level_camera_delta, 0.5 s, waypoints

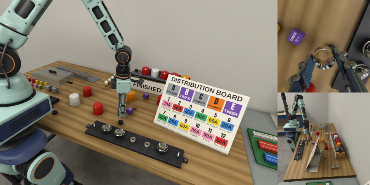R -49 487 670, -1 100 0, 21 1 -98, 45. Base. Camera 558, 4 49 87, 100 -8 0

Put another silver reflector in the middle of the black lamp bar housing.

R570501408500500500495 B500500500
